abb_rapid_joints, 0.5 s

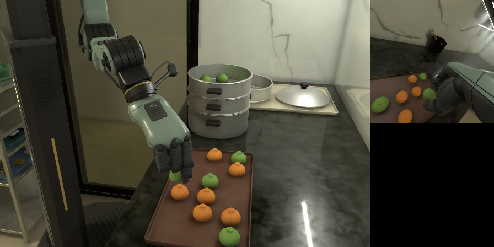R joints 99 15 89 12 -66 -6, 51 -605 933, 14 -4 -99, -3 -100 3, 18, tips 20 30 149, 20 81 150, 8 53 79, -13 50 71. Torso joints 779. Base. Camera -247 -1131 1336, 46 77 -44, 86 -52 0
MoveAbsJ [99.3,14.6,88.9,12.4,-65.9,-5.9], vmax, fine, tool0;
g_MoveTo 18.3;
Set_thumb [19.9,29.8,149.0];
Set_index [20.2,81.4,150.1];
Set_middle [8.4,52.9,79.3];
Set_ring [-13.5,49.6,70.8];
Set_torso [779.4];
Set_base [0.0,0.0,0.0];

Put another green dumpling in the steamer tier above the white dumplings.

MoveAbsJ [87.3,5.5,109.0,2.2,-75.2,10.4], vmax, fine, tool0;
g_MoveTo 3.3;
Set_thumb [20.3,36.6,147.9];
Set_index [21.0,75.0,148.9];
Set_middle [8.4,53.4,78.1];
Set_ring [-13.5,50.6,69.3];
